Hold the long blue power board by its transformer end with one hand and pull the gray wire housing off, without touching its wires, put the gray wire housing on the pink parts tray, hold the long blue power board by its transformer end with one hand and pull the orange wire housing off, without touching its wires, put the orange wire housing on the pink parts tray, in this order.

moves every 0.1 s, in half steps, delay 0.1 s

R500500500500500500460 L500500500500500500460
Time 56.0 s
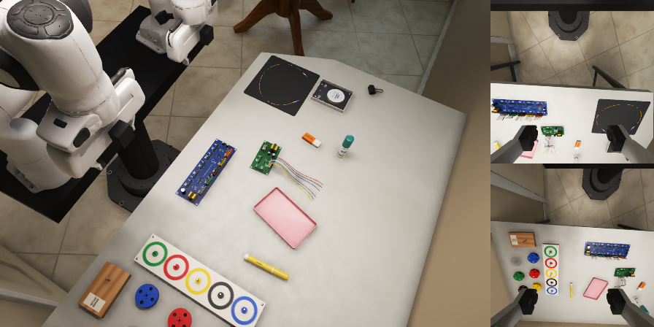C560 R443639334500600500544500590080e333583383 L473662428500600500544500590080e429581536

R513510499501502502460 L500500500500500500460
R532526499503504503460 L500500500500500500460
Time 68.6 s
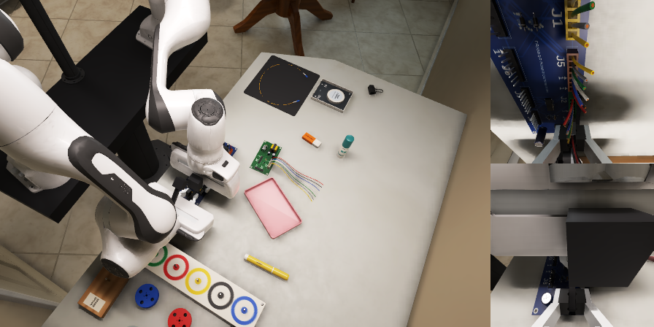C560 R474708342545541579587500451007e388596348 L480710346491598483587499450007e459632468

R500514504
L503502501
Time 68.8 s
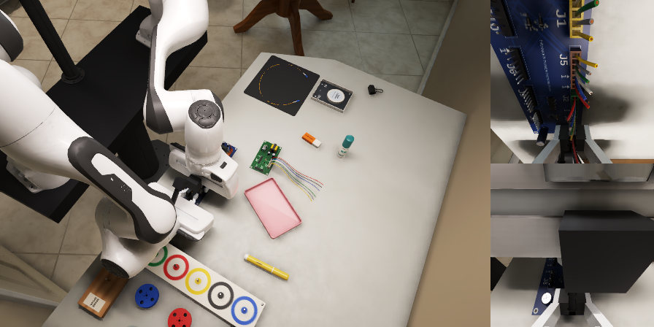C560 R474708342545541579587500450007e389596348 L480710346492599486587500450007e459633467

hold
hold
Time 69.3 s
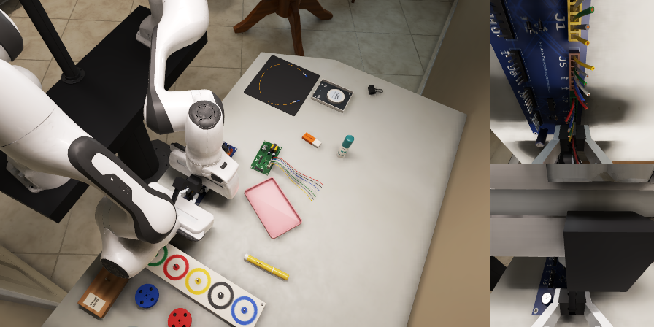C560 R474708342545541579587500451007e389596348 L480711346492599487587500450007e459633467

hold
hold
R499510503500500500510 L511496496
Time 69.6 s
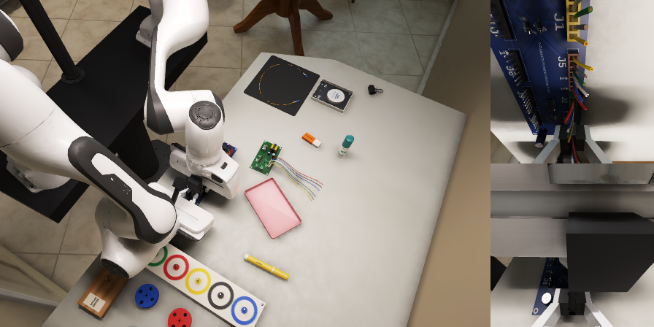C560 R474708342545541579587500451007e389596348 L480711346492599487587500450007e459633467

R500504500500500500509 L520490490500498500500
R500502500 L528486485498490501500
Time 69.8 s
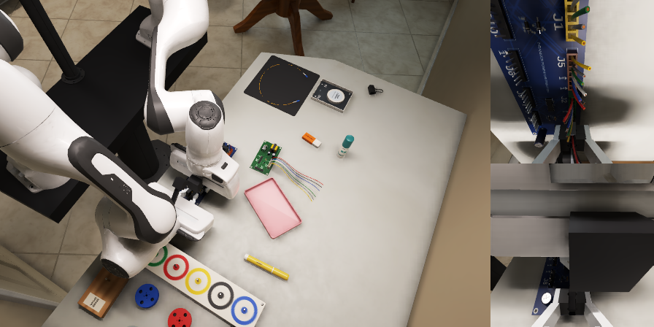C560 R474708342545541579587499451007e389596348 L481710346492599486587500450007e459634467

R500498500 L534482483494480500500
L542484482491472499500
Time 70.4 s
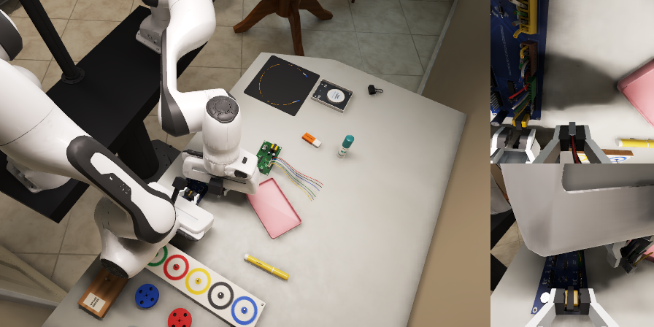C560 R473707341545541579587500450016e388595348 L494705341498597477597497476007e460639466

R491478493493494498500 L553498493487466499500
R490478491484488498500 L551498493487466499500
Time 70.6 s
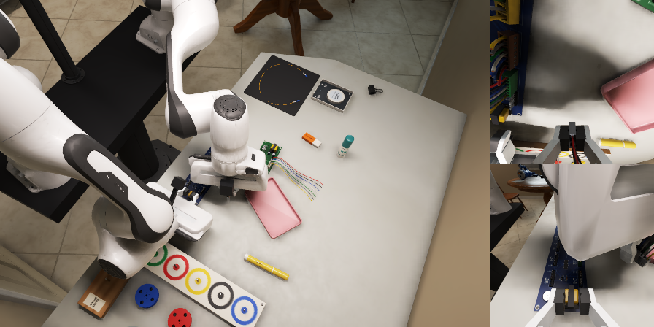C560 R473706341545541579587499451016e387594349 L499705340500597474599497487007e462641466

R488484492479484495500 L555500492489464500500
R488486492476482494500 L553502493489464500500
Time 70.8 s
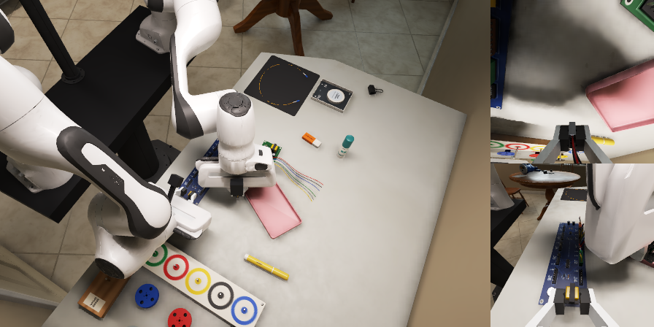C560 R471703340542545578589495455016e385593351 L506705339505595469600496504007e463642466

R486486491476480494500 L553500493489466498500
R485486493476480494500 L553504493489466498500
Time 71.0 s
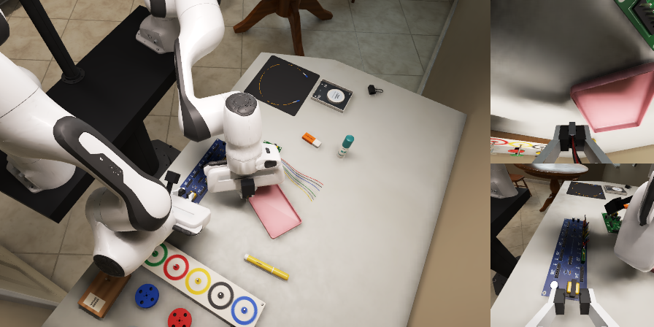C560 R470702339538551577592489462016e383591352 L512705338509594466598497519007e463645466

R484488491476482494500 L551510493489466498500
R486488491476482494500 L545524494489468500500
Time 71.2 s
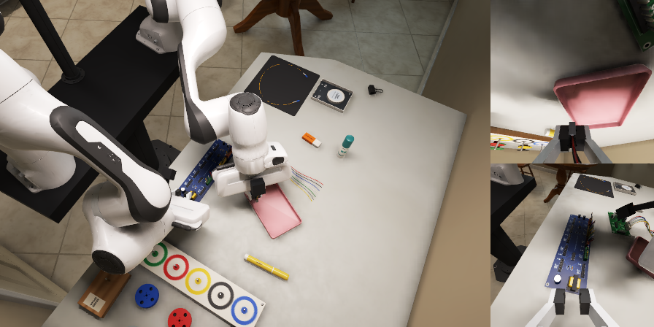C560 R468700338534557575594484470016e381590354 L518705337514592464595498532007e464649465

R485486489476482494500 L534534493491472499500
R486488491477482496500 L518538497495484498500
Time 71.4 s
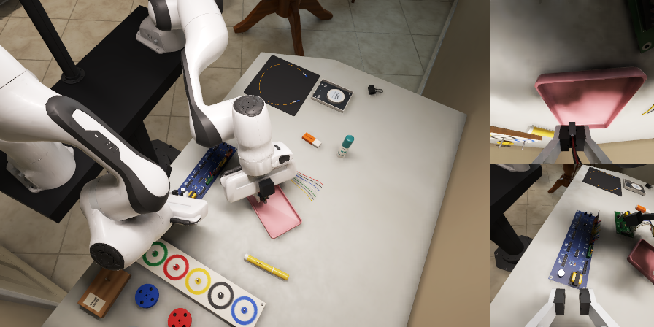C560 R466699337530563571595479478016e379589356 L523707337519591462590500544007e465655464

R485488493479484495500 L508526499
R492492495486490497500 L502514499
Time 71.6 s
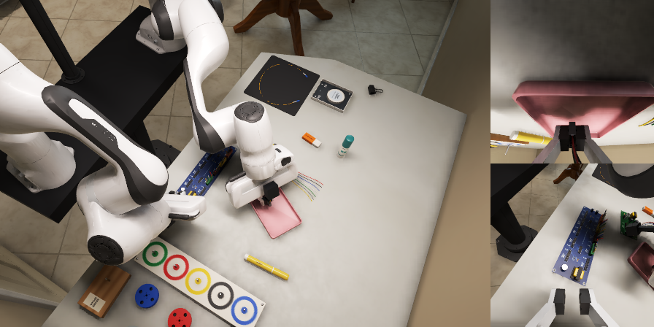C560 R465697336527567569596476485016e377587358 L525711337521590462587500550007e465661464

hold
R500502500
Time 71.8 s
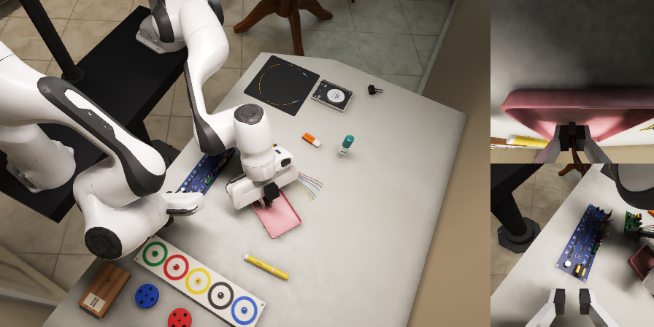C560 R464696335525572564596473493016e375586360 L526714337522590462587500550007e465663464

L500500500
hold
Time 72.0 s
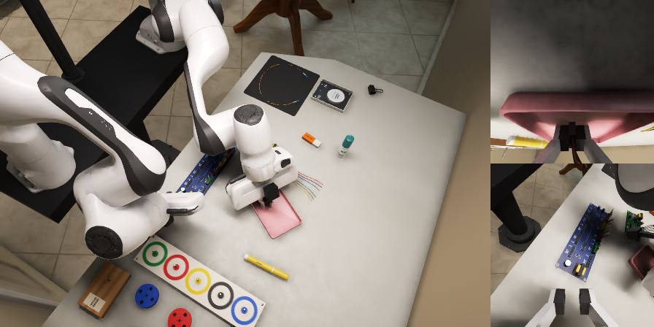C560 R464696335525573564596474493016e375586360 L526714336522590462587500550007e465662464

hold
hold
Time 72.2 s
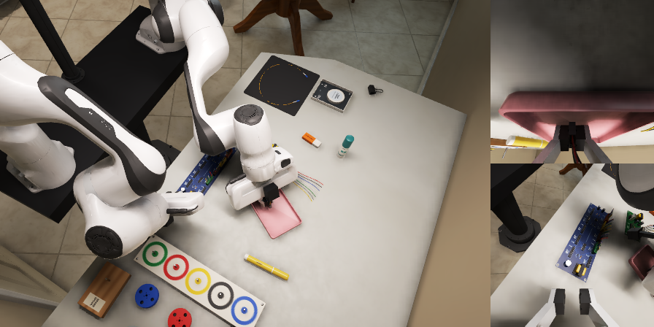C560 R464696335525573564596474493016e375586360 L526714336522590462587500550007e465663464

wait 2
L499498498
hold
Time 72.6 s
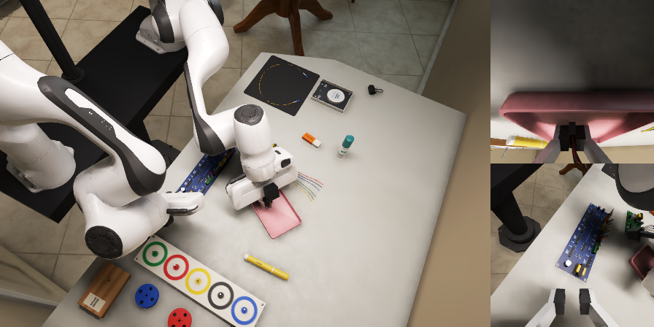C560 R464696335525573564596474493016e375586360 L526714336522590462587500550007e465663464

hold
hold
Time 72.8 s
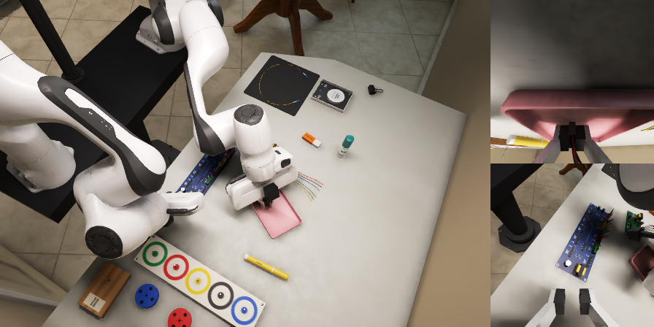C560 R464696335525572564596474493016e375586360 L526713336522590462587500550007e465665464

R500500500500500500518 L500502500500500500524
hold
hold
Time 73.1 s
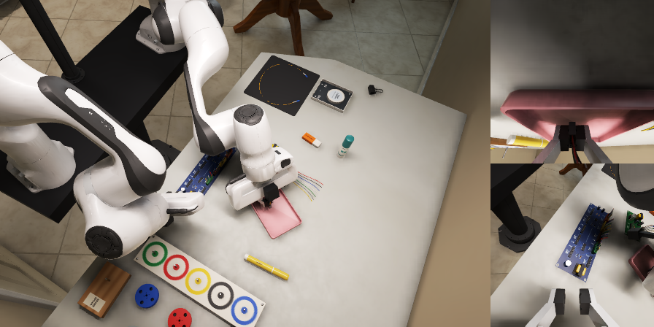C560 R464696335525572564596474493016e375586360 L526713336522590462587500550007e465665464

hold
hold
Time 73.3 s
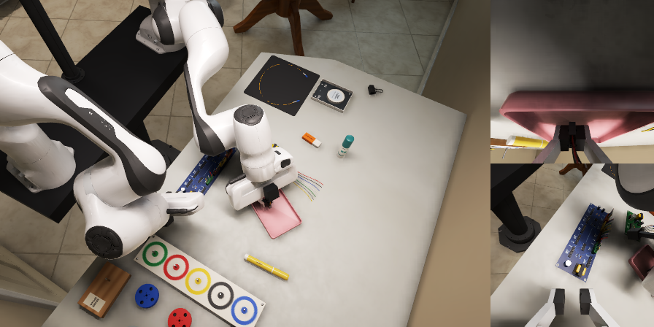C560 R464696335525572564596474493026e375586360 L526714336522590462587500550015e465665464

hold
R500500500493496498500 L499488503
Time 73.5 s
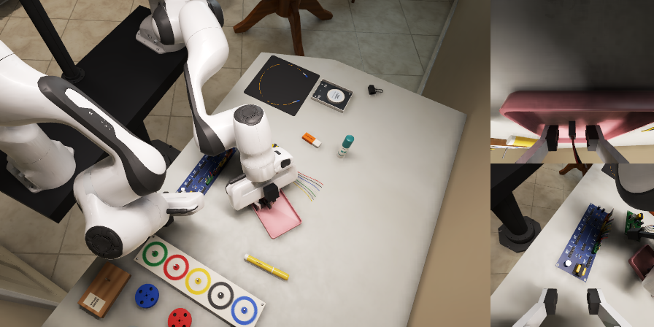C560 R464696335525572564596474493034e375586360 L526714336522590462587500550031e465665464

R500502500481486495500 L498468505501504502500
R501504504474478493500 L492452514503512501500
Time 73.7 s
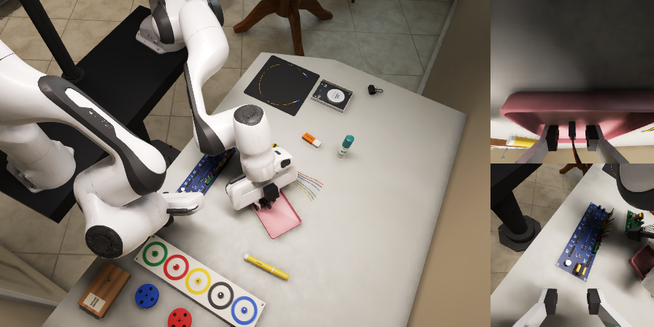C560 R464696335524574563596473494034e375586360 L526713336522590462587500550031e465662464

R506506504471478492500 L487460527504524500500
R506506504469478492500 L481466535504530500500
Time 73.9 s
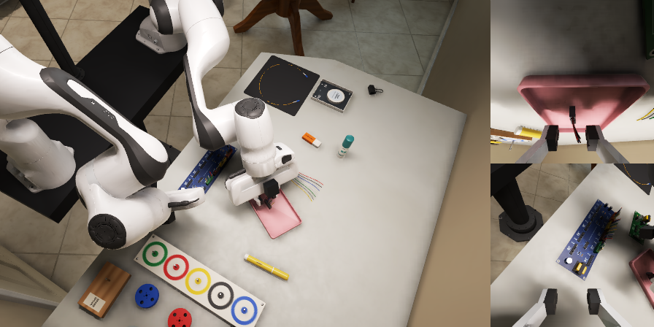C560 R464697335521579557595470505034e374586362 L525708338520590461589500546031e465653465

R508506505469478492500 L477474541504532500500
R509510507469478492500 L474484544506534500500
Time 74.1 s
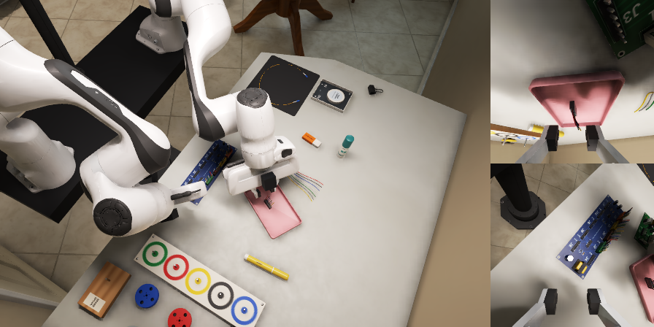C560 R464697335519585550593469517034e373585364 L523704341516591461593499536031e466641468

R509510507469478492500 L472490545507534502500
R512508508469478492500 L472494545505532502500
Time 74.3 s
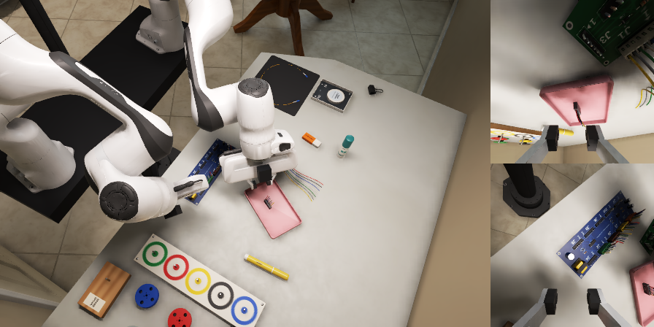C560 R465699336518589541590469529034e373585365 L520702346512591461597498523031e467632472

R512510508470478494500 L475498546505532502500
R512510510471478492500 L473500547505532502500
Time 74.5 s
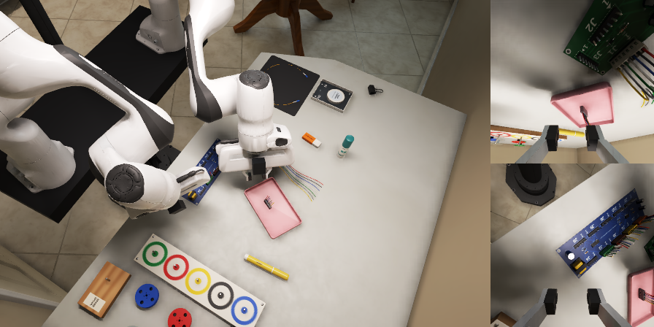C560 R467699337517593532586470540034e373584367 L517701351506592461599497510031e468626476

R512510510471480492500 L475500546505532502500
R512508508469480492500 L475500546507534502500
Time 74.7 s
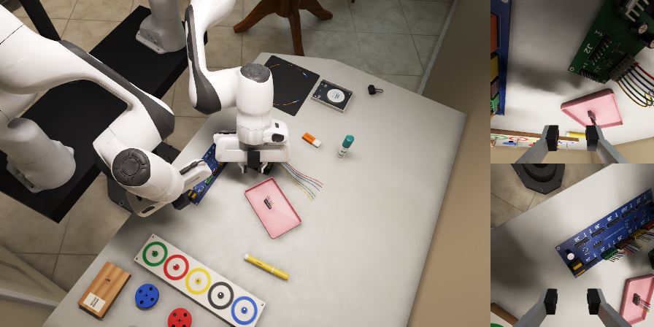C560 R468701338517596523582473551034e373584368 L514701357501593462600498498031e469621480

R512510508469478492500 L475500546507534502500
R512508508471478492500 L472500545505532502500
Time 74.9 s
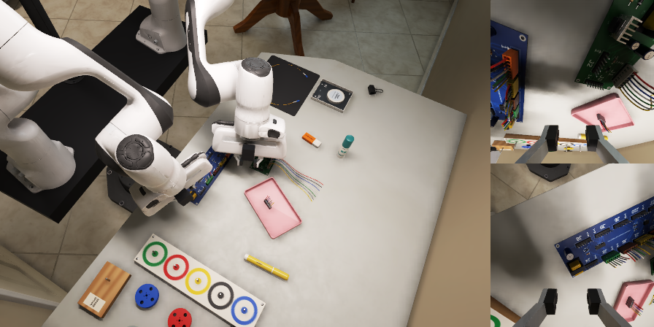C560 R469702339518597514577477560034e373584369 L511701362497593464599498484031e470617483

R511508506471478492500 L472502545505532502500
R510506505471478492500 L472504545507532502500
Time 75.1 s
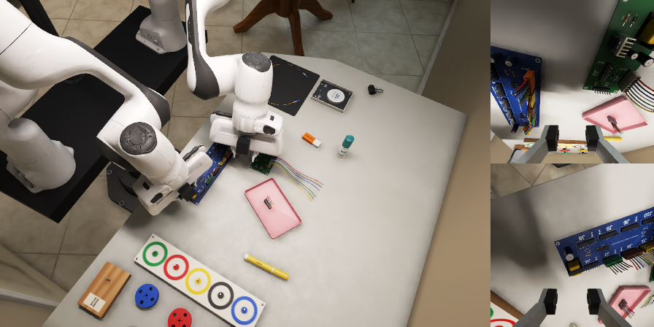C560 R471702340520598504570482569034e373584369 L508701367492594467596498472031e471613487

R508508503471478492500 L469502542507532502500
R505506502471478492500 L467504532504524500500
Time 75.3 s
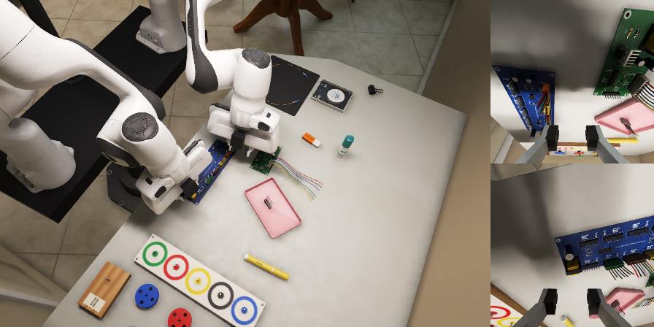C560 R472703340523597495563489577034e374584369 L505702372488595470592499460031e471610490

R503504501471478492500 L472506515
R503502501478482493500 L478508504501502502500
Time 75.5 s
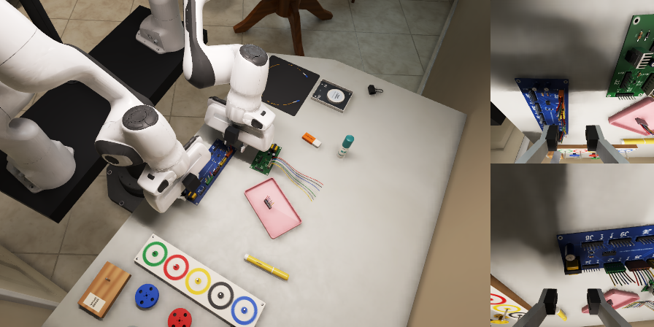C560 R473704340527595486556496583034e374585369 L501702376486595473587499451031e470608492

hold
R500500500499498498500
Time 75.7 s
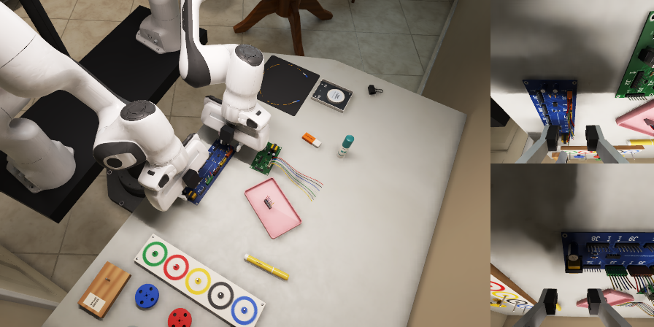C560 R473704341530593479550503586034e374585368 L498703376485595473587499450031e470607492

hold
hold
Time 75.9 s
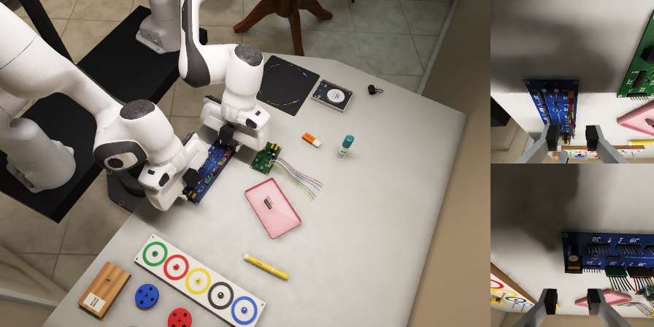C560 R473704341531593479550503587034e374585368 L498703376485595473587500450031e470607492

hold
R502516499500502500500 L500514500
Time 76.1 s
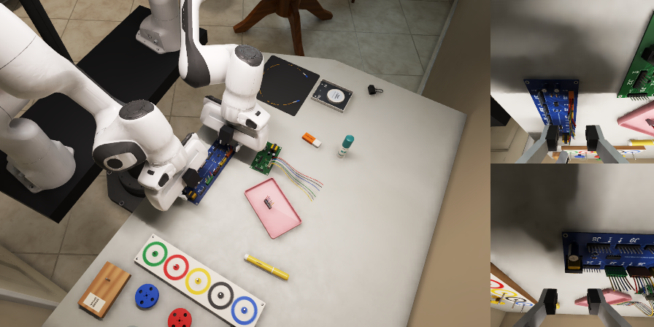C560 R473704341531593479549503587034e374585368 L498703376485595473587500450031e470608492

R502530499 L498530501500502500500
R502540499 L500542500
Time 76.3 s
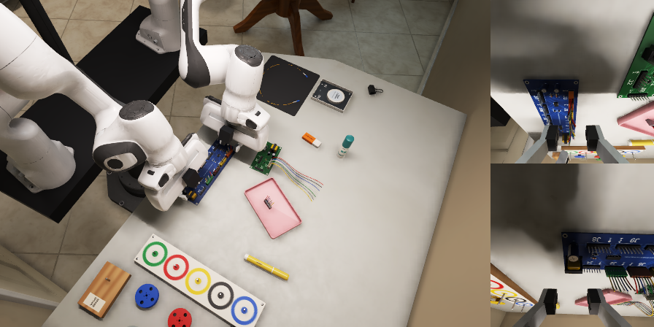C560 R473705341531593479550503587034e376585368 L498704376485595473587500450031e470608492

R500538500 L498540501
R500530500500500500500 L499530498500500500500
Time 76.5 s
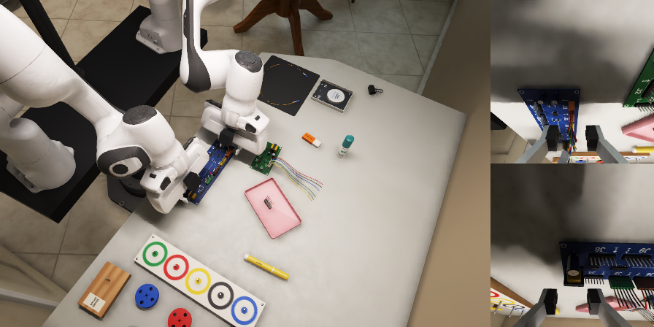C560 R473709341531593479550503586034e379587366 L498708376484595473586500449031e471610491

R497520499 L500520500
R500508500 L500508500
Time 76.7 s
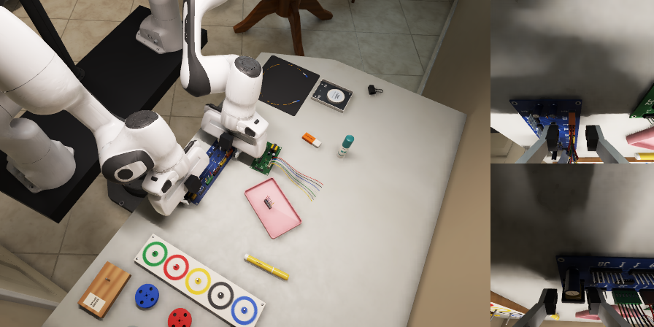C560 R473713340531593479551503586034e382588365 L498712376484595474586500449031e472612490

R500504500
hold
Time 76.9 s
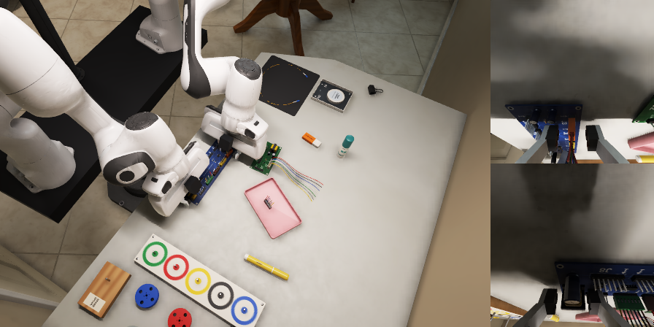C560 R473714341531593479550503586034e383588365 L498713376484595473586500449031e472612489

hold
R500502500500500500466 L503500501500500500469
hold
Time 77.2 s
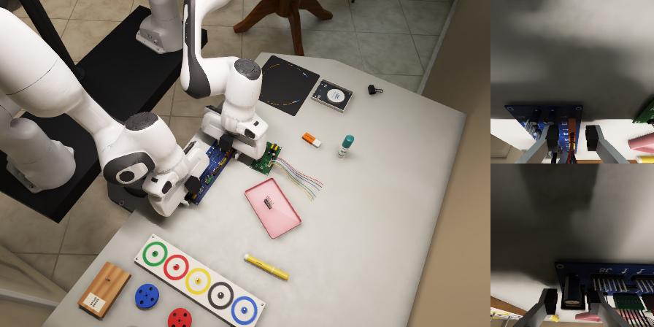C560 R473714341531593479550503586034e383588365 L498713376484595473586500449031e472612489

L500500500
hold
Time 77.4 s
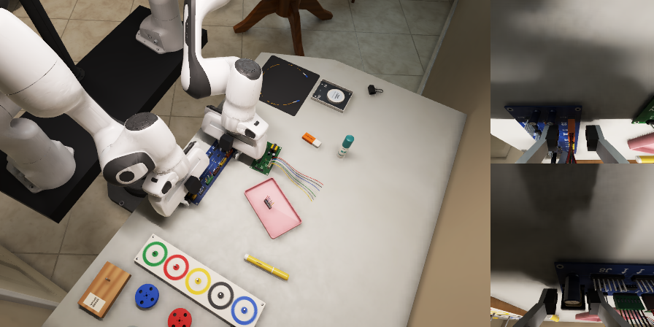C560 R473714341531593479550502586030e383588364 L498713376484595473586500449031e472612489

hold
hold
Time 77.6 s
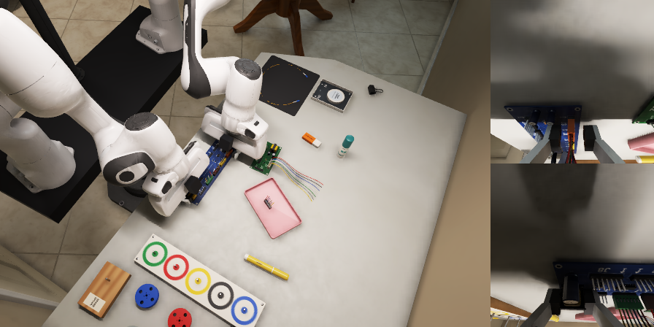C560 R473714341532593479550502586023e383588364 L498713376484595473586500449014e472612489

hold
R499502498499500503500
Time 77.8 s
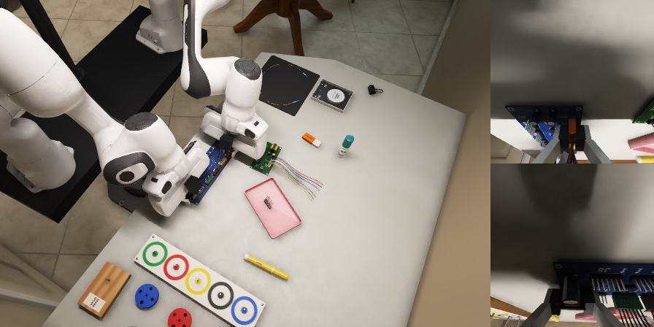C560 R473714341532593479551502586024e383588364 L498713376484595473586500449007e472612489

R499504498497500503500 L502496499504500499500
R499510498491500505500 L502492499510500494500
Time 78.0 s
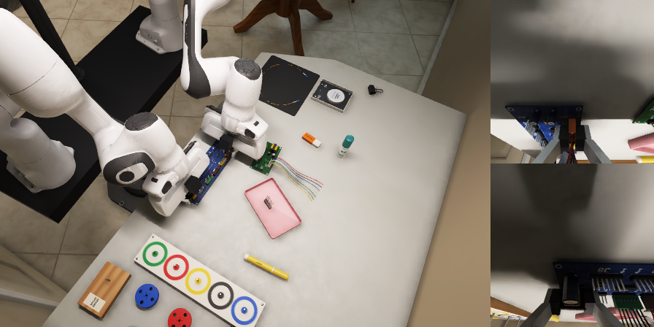C560 R473714341532593479550502586024e383588364 L498713376484595473586500449007e472612489

R499512496488500509500 L500488500503500497500
R497512497 L499490498486500508500e508492514
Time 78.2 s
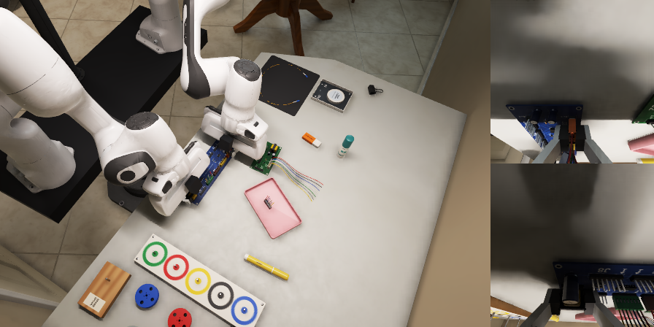C560 R473714341531592478551504586024e383588365 L498713376486596477586500449007e471612488

L502492499e507494512
L500494500509502495500
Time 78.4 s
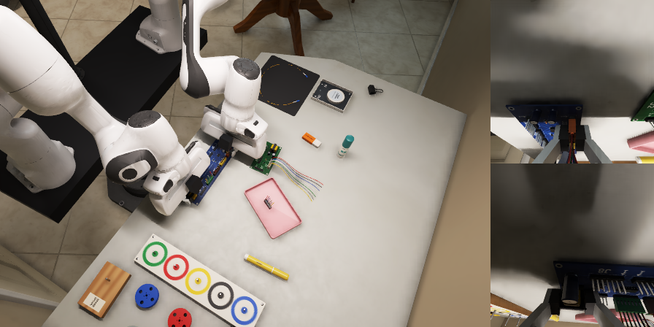C560 R473714341530593477551505586025e383588365 L498712376485596475586500450007e472612490

L499492498
L499492498490500506500
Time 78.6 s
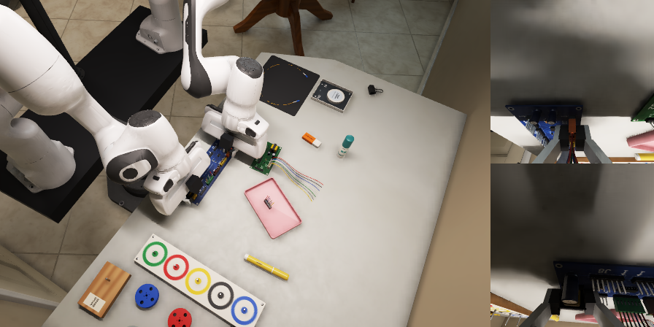C560 R473714341530592476551506586024e383588365 L498712376485596475586500449007e471611489

L500496500486500509500
L500496500509500495500
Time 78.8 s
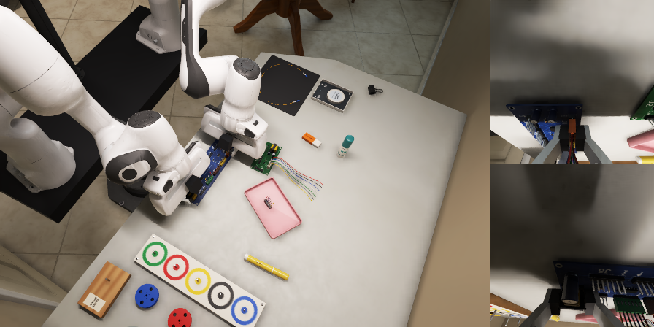C560 R473714341530593477551505586025e383588365 L498712376484595472586500450007e471611490

L499492498
L499494498491500504500
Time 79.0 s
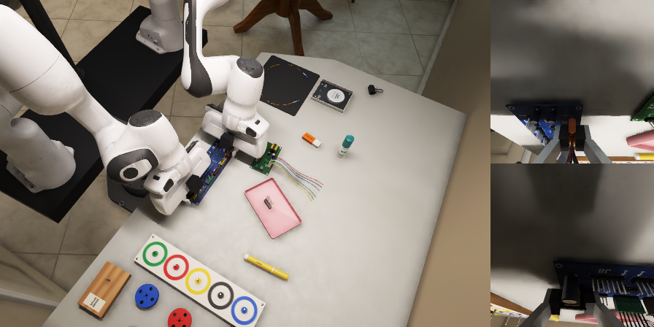C560 R474714341530593476551506586025e383588365 L498712376483594472586501450007e471611489

L503496501
L503496501509502496500
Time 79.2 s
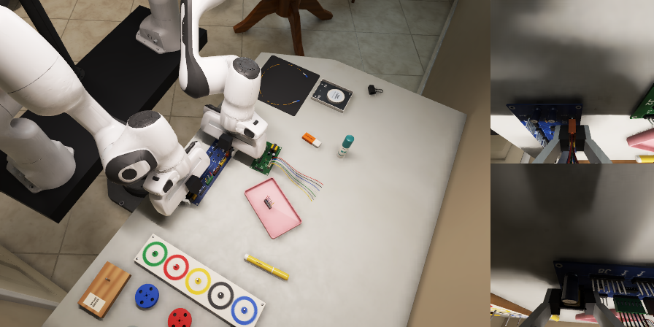C560 R473714341530593477551506586025e383588365 L498712376484595472586500450007e471611489

L499492498512500493500
R497512497495500504500 L499494498491500505500
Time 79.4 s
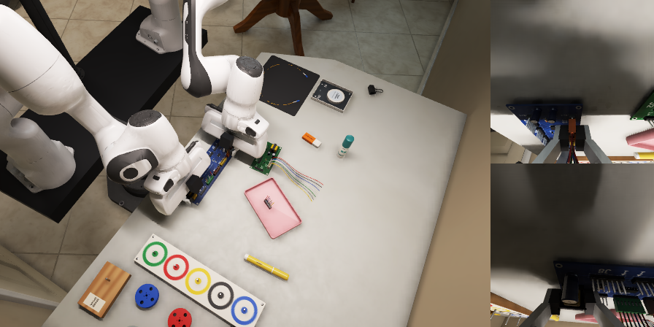C560 R473714341530592476551506586025e383588365 L498712376485596475586500449007e471611489

hold
R498512501 L500498500509500495500
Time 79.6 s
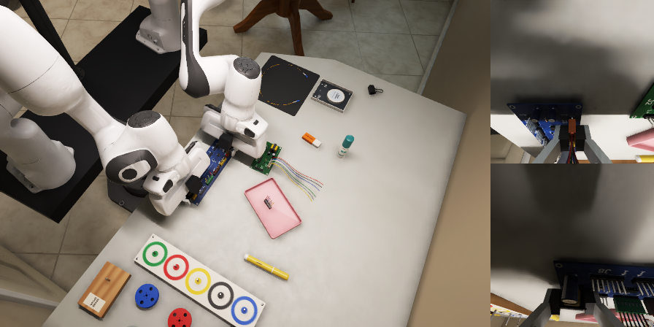C560 R473714341530592477551505586025e383588365 L498711376485596475586500450007e471611490

R495512498 L497494499512500491500
L499494498491500504500
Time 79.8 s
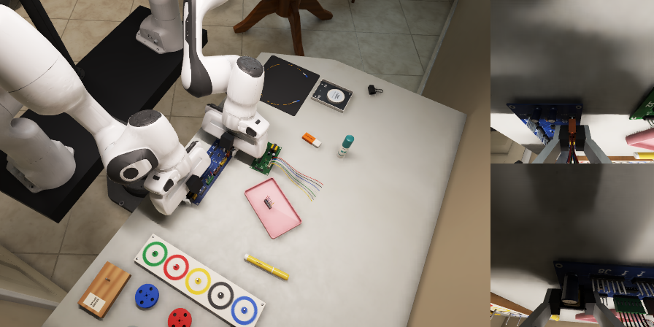C560 R473714341530592476551506586025e383588365 L498712376485596475586501449007e471611489

hold
L501498502509500496500
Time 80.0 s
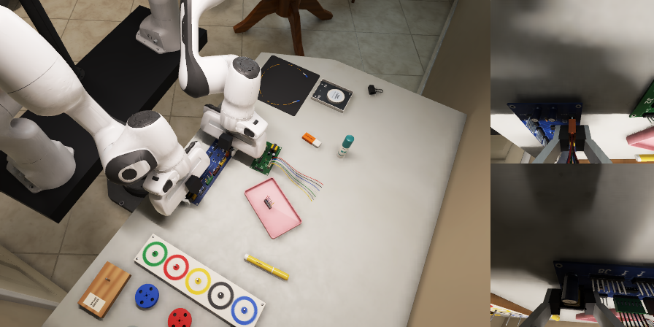C560 R473714341530592476551505586025e383588365 L498711376484595473586500450007e471611490

R495512498 L497494499512500493500
L499496498491500505500
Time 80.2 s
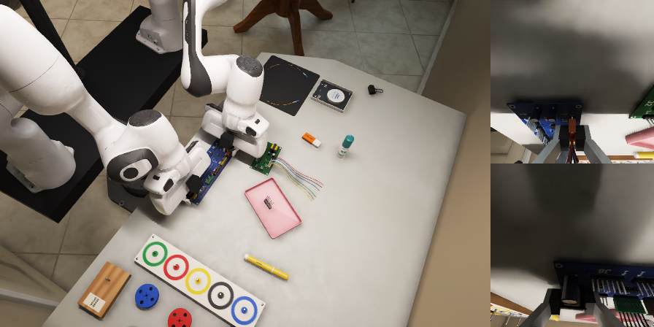C560 R473714341530592476551506586025e383588365 L498711376485596475586500449007e470611489

L503496501483502511500
R500512500 L503494501498500501500
